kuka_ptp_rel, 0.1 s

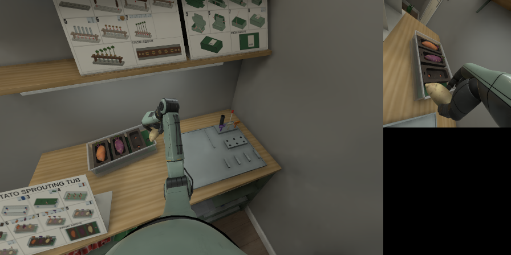R joints 7 35 95 29 -100 -55, 720 24 185, 19 -9 -98, 55 84 3, 26, tips 19 25 149, 19 87 150, 8 54 76, -13 52 68. Torso joints 676. Base. Camera 108 -22 798, 68 -19 -71, -27 -96 0

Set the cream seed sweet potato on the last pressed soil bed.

PTP_REL {A1 -0.77, A2 1.32, A3 -2.41, A4 0.87, A5 -0.27, A6 -2.27}
GRIP(11.1)
